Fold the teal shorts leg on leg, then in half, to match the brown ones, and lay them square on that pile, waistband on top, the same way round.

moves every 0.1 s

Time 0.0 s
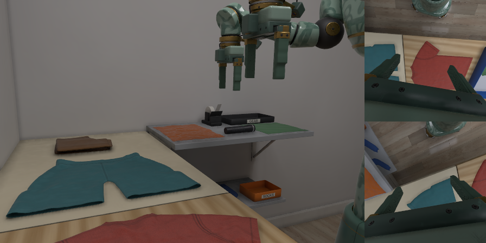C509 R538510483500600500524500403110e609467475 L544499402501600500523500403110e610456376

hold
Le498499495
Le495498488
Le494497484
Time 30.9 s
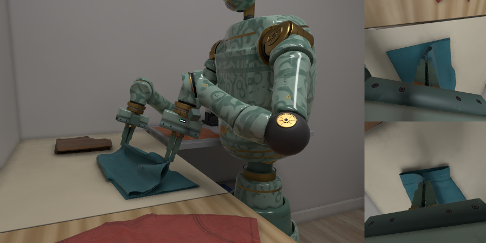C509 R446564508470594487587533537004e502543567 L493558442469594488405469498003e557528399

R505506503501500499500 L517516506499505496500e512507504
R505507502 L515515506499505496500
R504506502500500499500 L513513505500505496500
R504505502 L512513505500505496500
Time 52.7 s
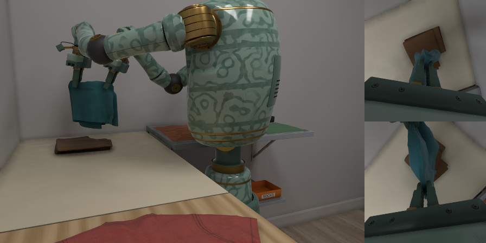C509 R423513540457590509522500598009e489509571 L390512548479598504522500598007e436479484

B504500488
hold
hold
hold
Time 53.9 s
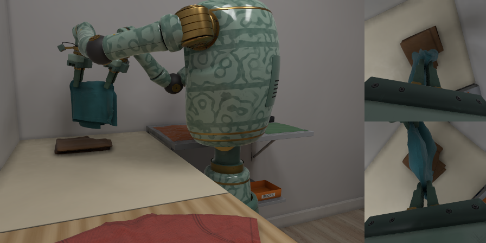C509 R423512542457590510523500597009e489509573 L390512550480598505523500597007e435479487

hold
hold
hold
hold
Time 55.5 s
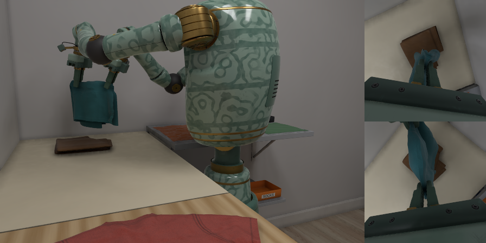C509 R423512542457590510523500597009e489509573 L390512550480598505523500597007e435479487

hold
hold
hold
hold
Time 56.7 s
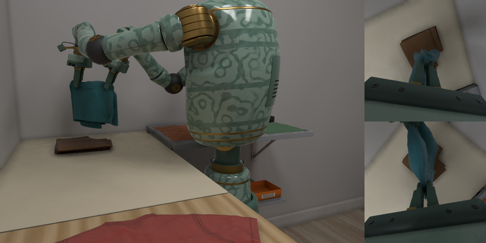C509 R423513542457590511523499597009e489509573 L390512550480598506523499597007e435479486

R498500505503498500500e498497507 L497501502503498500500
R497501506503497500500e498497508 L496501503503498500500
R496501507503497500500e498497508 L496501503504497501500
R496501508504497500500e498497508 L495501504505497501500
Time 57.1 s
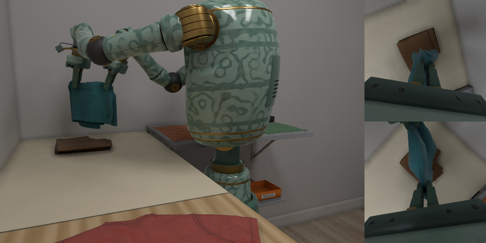C509 R421513545457589513519495598009e488507576 L388513551479597510519494598007e435479486

R495501509506496500500e498497508 L493501504505496500500
R494502510506495500500e498497508 L493501505506496500500
R493502512507495500500 L492502506507495500500
R493502514507495500500 L491503506508495500500
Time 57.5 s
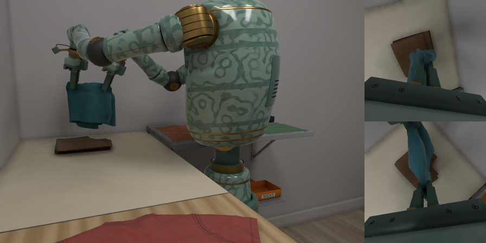C509 R418514549456588518512485598008e487506579 L384514553479596517512486598007e435480486

R492503514508494500500 L490503506509494501500
R491503516509493500500 L490503506509493501500
R491503516509493501500 L490503507509493500500
R490503517509493501500 L490504508510493500500
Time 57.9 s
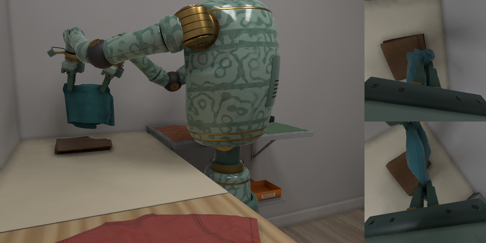C509 R414516556454585525502474596008e488506581 L380516556477594526503473596007e435482486

R490503517510493500500 L489504508510493500500
R490503516510493500500 L489503507510493501500
R490503516509493500500 L490503507510493501500
R490503517509493500500 L490503506510493500500
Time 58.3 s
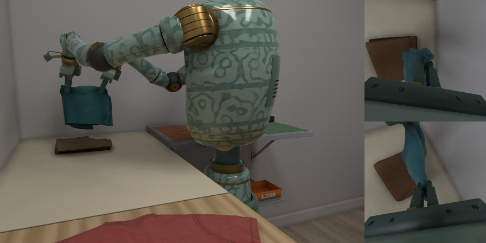C509 R410518563451582531492461592008e488507583 L376518559474589537493460592007e436484485

R490503517509493500500 L490503507510493500500
R489503517510493500500 L490504507509493500500
R489503516510493501500 L491504507509493500500
R490503516509493501500 L491503507509493501500
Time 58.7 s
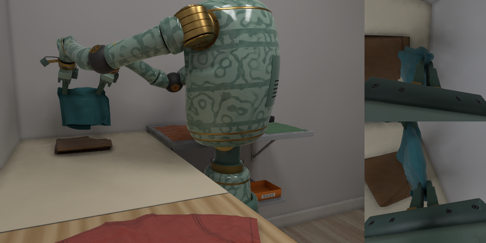C509 R405520570448577537484449584008e489508584 L371520562470584545484449584007e436486486

R491503515508494500500 L492502507509493501500
R491502514508494500500 L492502506509494500500
R491502512507494500500 L493503505508495500500
R492502511506495500500 L494503505507495500500
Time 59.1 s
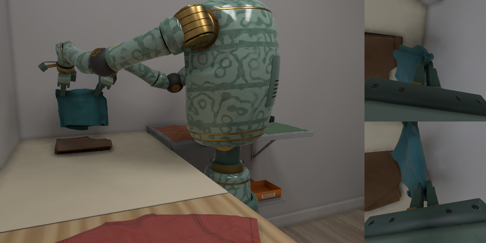C509 R400521575445573540476440577008e489508586 L368521565466578552477440576007e437488486

R494502510506496500500 L495501505506495500500
R495501508505496500500 L496500504505496500500
R496501507504497500500 L496501503504496501500
R496500506504498501500 L497501503504497501500
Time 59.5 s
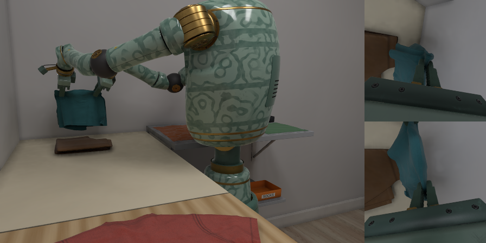C509 R398522579443570542473435571008e490508587 L366522566462575555473435571007e438490486

R497500505503498501500 L498501503503498500500
R498500503502498500500 L498500501502498500500
R499500502
L500499500501499500500
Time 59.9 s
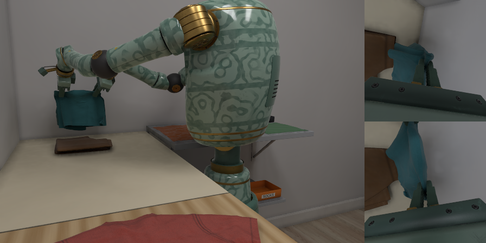C509 R397522580442569543471433569008e490508587 L365522567462574556472433569007e438490487

hold
L501499500
hold
hold
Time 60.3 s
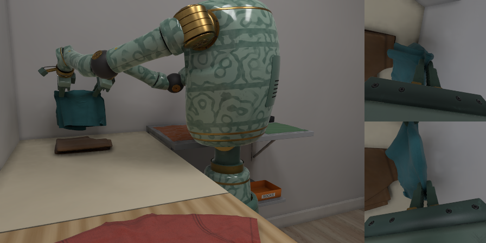C509 R397522580442569543471433569008e490508587 L365522567461574556471433568007e438490486

hold
hold
hold
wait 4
Re498496507
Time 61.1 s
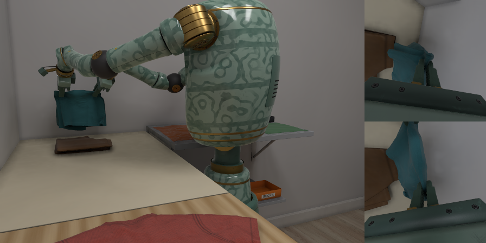C509 R397522580442569543471433569008e490508587 L365522567461574556471433568007e438490486

Re497492512
R501501501501500500500 L500501501
R500507503 L499507503501500500500
R499513504501500501500 L499513504
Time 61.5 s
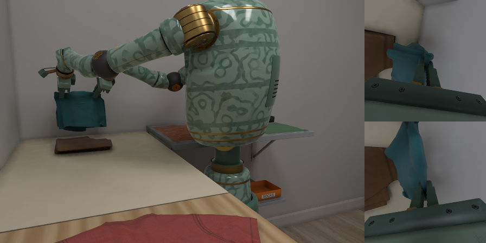C509 R397524581442569543471433568008e489507590 L365524568462573556471433568007e438490487

R499515504501500501500 L499515504502500501500
R499515504502500501500 L499514504
R500513502 L499513502
R500512501 L500512501501500501500
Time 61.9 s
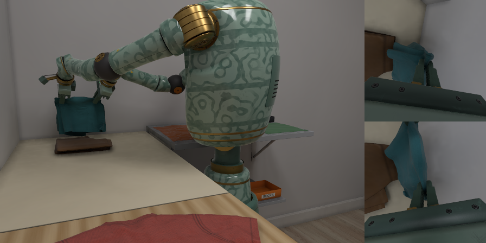C509 R396531582441567545472431567008e491510589 L364531569461572557472431567007e440492490

R500510501501500500500 L501511500
R501509500 L500509500
R502507499 L500506500501500500500
R502506497 L502505498
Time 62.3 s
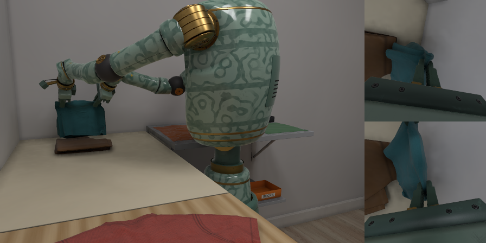C509 R396535582441567545472431567008e492512588 L364534569461571558472431567007e440493490

R503504495 L503505494
R504503491 L504504491
R505503488 L505503488
R506503486 L505502486501500500500
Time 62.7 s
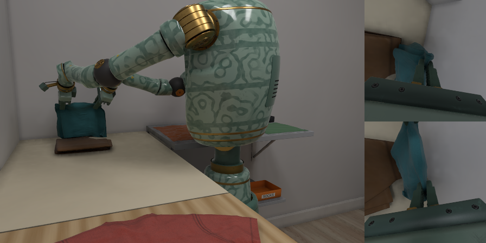C509 R398536579441567545472431567008e493513587 L366536565461571558473431567007e441497485

R507503485e501502497 L506503485
R507503484e501502497 L507503485501501499500
R507503485e501502495 L507503485
R506503485 L506503485
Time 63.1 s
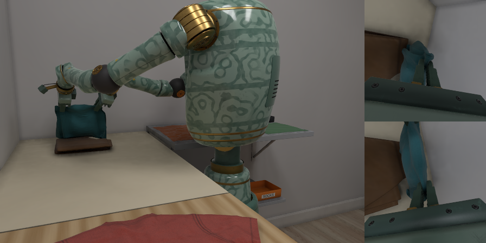C509 R400538572441567545472431567008e494514585 L369538559462571559472430566007e441502477

R506504487 L505504486
R506505488 L506506488
R506506488 L505506489
R506507488 L505507488
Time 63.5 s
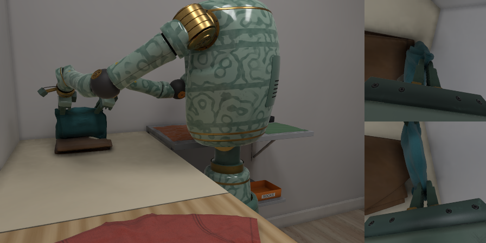C509 R403540567441567545472431567008e494515582 L371541554462571559473430566007e442505471

R505508488 L505507488
R505508488 L505508488501501499500
R505509488e501501498 L505509488
R506509488e501500499 L505509488
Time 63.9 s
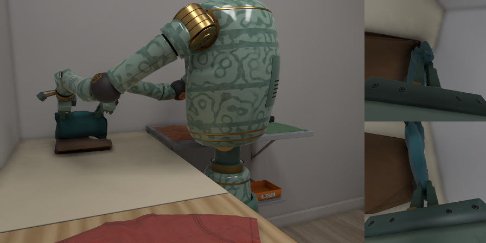C509 R404544562441567545472431566008e495516579 L373544549463571560472430566007e444508466

R506510489 L505510488
R505510488 L505509489
R505510488 L505510488
R505509488 L505509488
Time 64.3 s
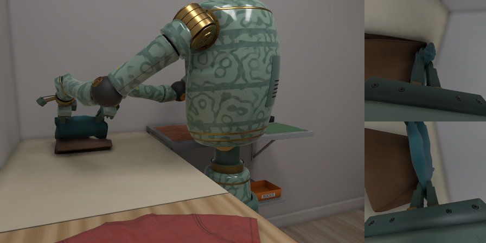C509 R406549557441567545472431567008e496517577 L375549544463571560473430566007e446510461

R506510489 L505511488500500499500
R506510488 L505510488
R506511487 L505511488
R506511487 L505511487500501500500
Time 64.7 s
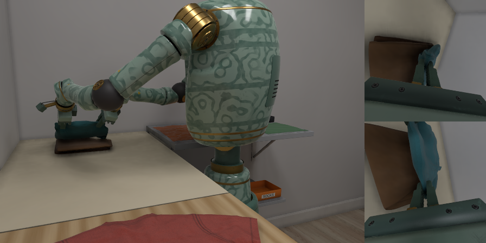C509 R409553552441567545472431567008e497519573 L377553539464572560472431566007e448512456

R506512488 L506512487
R506512488 L505512488
R505512488 L505512488501500499500
R505511489e502501494 L504511489
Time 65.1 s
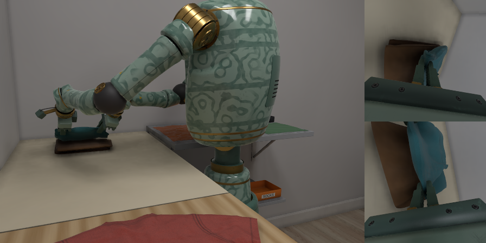C509 R411559547441567545472431567008e499520569 L379558534465572561472430566007e450514452

R505510490e500499497 L504510490
R504508492e499498498 L504509491
R503507493e499498498 L503507493
R503507494e499498499 L503507494
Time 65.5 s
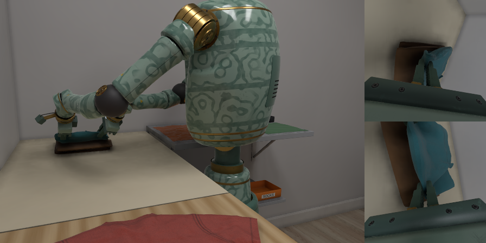C509 R412562544441567545472431567008e499519567 L380562531465572561472430566007e452516449

R503506495e498498500 L502506495
R502504497e499498500 L502504496
R502502498e499499500 L501502498
R501500499e500499500
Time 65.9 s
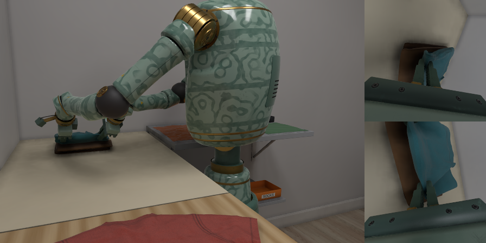C509 R413564543441567545472431567008e498518567 L381564530465572561472430566007e453517448

R501500500500500501500
hold
hold
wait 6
R503500498 L502501498
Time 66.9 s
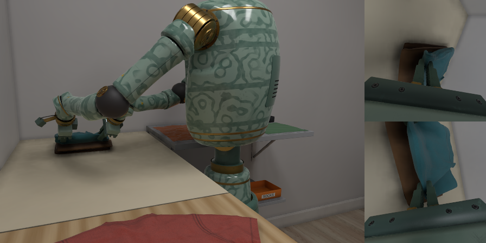C509 R413564543440567545473431567008e498519567 L381564530465572561472430566007e453516448

R505502496e499499502 L505502496
R506503495e498498502 L506504495
R505503496500500500508e498498502 L504504496500500500509
R503502499 L502501499
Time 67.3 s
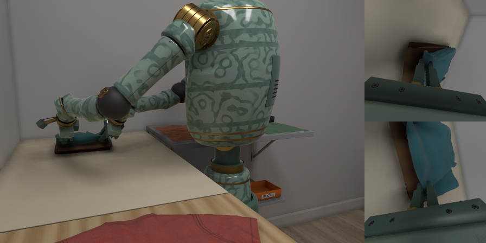C509 R414565541440567545473431567012e498518567 L383565528465572561472430566016e454517446

R500498502500500500516 L500498501500500500512
R499495504 L499495504
R499495504500500500512 L499495505500500500512
R498495505 L499494505
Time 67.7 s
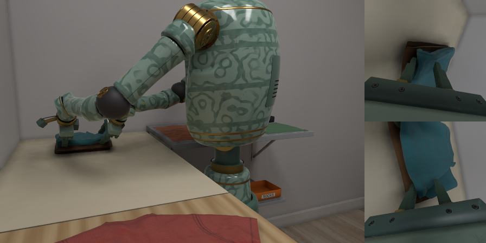C509 R414564542441567545473431567040e497518569 L382564529465572561472430566040e454517447

R499494504 L499494504
R502494500 L501494500
R505494495 L504495494
R508493491499500499500 L505494489499500500500
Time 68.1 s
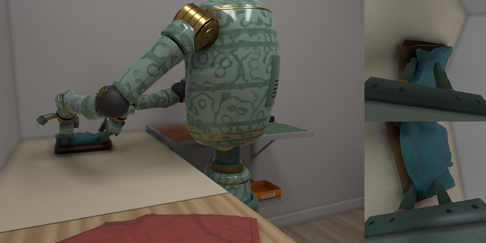C509 R415562543441567545473431567040e497518570 L382562529465572560472431566040e453516446

R510493489 L506492488498500499500
R511492489497500499500 L506490488497500499500
R511490489496500498503 L507490488496500498503
R510487490495500498500e497497505 L507487487495500498500
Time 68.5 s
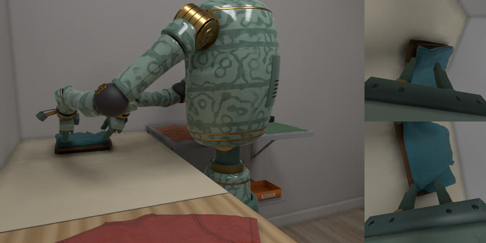C509 R419559538442570542471434569043e498518570 L385559524466575557471434569043e454514441

R509484490494500497507e495495506 L506484489494500497507
R508480492492500497500e495495508 L505480491492500497500
R506477494491500496510e494494508 L504476494491501496510
R503473497490500496500e492492509 L502473497490501496500
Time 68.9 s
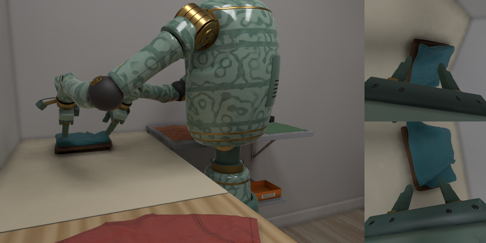C509 R422551535445576534468443576060e496516574 L387551520470582549469443576060e450509438

R501472499490500495510 L501472500489500495510
R498472502489500495500 L500471503489500495500
R496472504489500495506 L498471505489500495506
R496474506490501496500 L498474506490500496500
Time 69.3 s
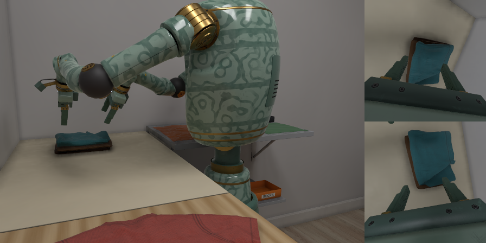C509 R421539535450584522465458583076e492513577 L387539521476590536465457584076e443501444

R496478505491501497504 L498477506491500496504
R497483503493500497500 L499483504493500497500
R498488502495500498500 L499487503495500498500
R500493501497500499500 L499493501497500499500
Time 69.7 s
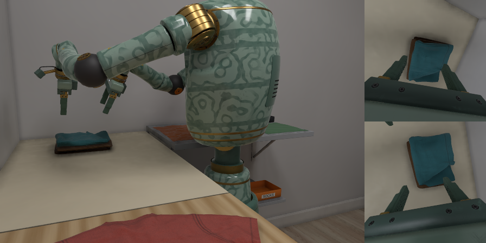C509 R420532537454588513463468588080e490510580 L386532522480594526464468587080e438495450

hold
L501500500
hold
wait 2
R500500501499501500530
